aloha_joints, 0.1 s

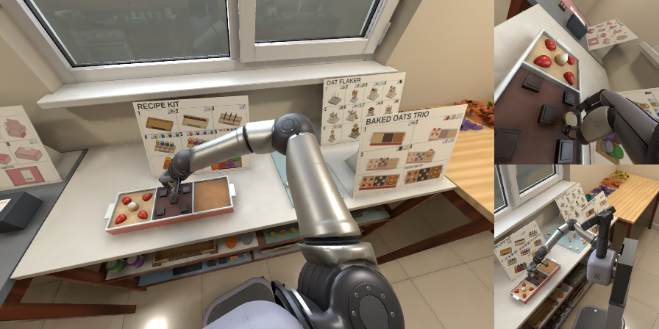R joints 109 22 57 95 -95 -30 34, 532 66 47, 0 0 -100, 70 71 1, 12, tips 12 23 104, 12 58 105, 6 37 55, -8 35 49. Torso joints 658. Base. Head -26 49. Camera 121 -35 568, 59 -28 -76, -43 -90 0
[1.899, 0.379, 0.998, 1.651, -1.663, -0.527, 0.599, 0.14, 0.012, 0.023, 0.104, 0.012, 0.058, 0.105, 0.006, 0.037, 0.055, -0.008, 0.035, 0.049, 0.658, 0.000, 0.000, 0.000, -0.446, 0.857]

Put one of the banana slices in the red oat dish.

[1.903, 0.382, 0.996, 1.660, -1.668, -0.526, 0.606, 0.00, 0.013, 0.031, 0.103, 0.013, 0.050, 0.103, 0.006, 0.037, 0.055, -0.008, 0.035, 0.049, 0.658, 0.000, 0.000, 0.000, -0.447, 0.857]
